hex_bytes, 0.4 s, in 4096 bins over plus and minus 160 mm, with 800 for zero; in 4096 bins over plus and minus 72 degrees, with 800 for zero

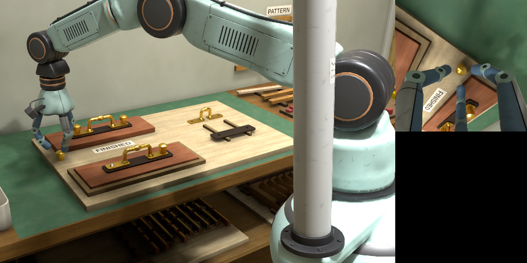R -339 510 1086, 1 100 0, -64 1 77, 41, tips 0 -28 147, 25 14 147, -25 14 147. Base. Camera 575, 1 40 92, 100 -2 0

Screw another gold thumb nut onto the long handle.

7FA80A8C97F87F57FFD098008628007AA7CF8018587CE801800800800
